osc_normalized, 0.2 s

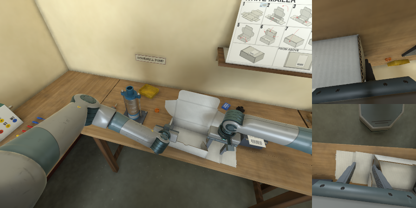R 527 -241 36, 5 -1 -100, 21 98 0, 64. L 657 -5 29, 81 -18 -55, 22 98 0, 9. Base. Camera 131 12 729, 70 10 -71, 15 -99 0

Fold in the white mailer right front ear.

[-0.095, 0.169, 0.001, -0.003, 0.002, -0.005, 0.00, 0.000, 0.000, 0.000, 0.000, 0.000, 0.000, 0.90, 0.000, 0.000, 0.000]
